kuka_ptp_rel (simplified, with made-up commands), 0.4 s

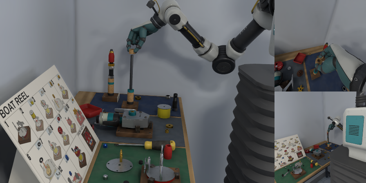R joints 19 33 119 19 -91 66, 515 -363 1064, 33 32 -89, 70 -71 0, 12, tips 16 28 124, 15 65 125, 6 45 63, -11 43 56, -22 42 51. Torso joints 396. Base. Camera 556 1045 1334, -5 -95 -31, -100 3 4

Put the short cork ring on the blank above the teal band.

PTP_REL {A1 -2.34, A2 -1.23, A3 -1.32, A4 -1.65, A5 3.30, A6 -0.52}
GRIP(0.0)
